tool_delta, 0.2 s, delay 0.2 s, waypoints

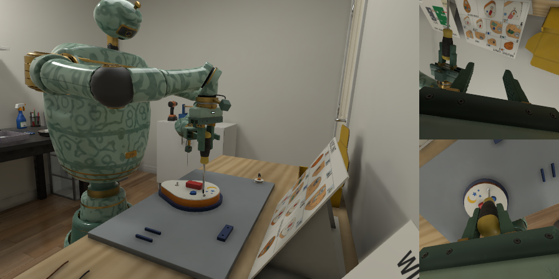R -6 169 748, 1 100 -1, -62 0 -78, 29. L 11 182 958, 59 6 -81, 81 0 59, 56. Base. Camera 1150, 1 19 98, 100 -4 0

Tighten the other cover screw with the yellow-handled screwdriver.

R502498500501501393490 L500500500500500499500 B500500500
